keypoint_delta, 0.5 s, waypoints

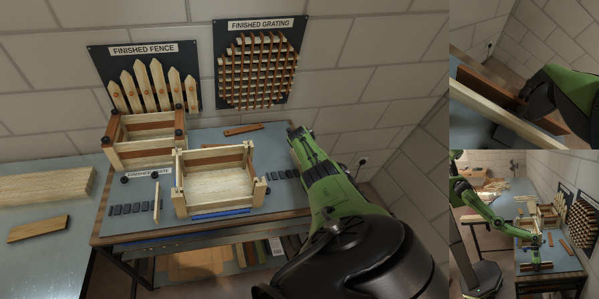R 367 719 571, 1 100 -3, 99 -1 15, 5, tips 15 37 124, 24 56 126, 7 57 125, -10 40 59. Base. Head -35 47. Camera 1615, 0 73 68, 100 0 0

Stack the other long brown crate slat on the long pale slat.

R498490503507499497498499495t502514495i498492497m499494497r500501498
